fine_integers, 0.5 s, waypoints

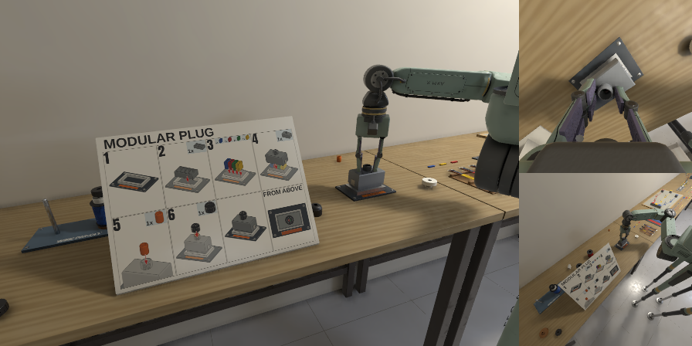R 614 -33 86, 0 0 -100, -63 -78 0, 32. Base. Camera -14 495 390, 88 -26 -38, -31 -95 -5
61392,-3273,8645,-29606,10446,-47,3231,0,0,0

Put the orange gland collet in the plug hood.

66503,-4378,11253,-29609,10453,-26,3280,-18,24,0
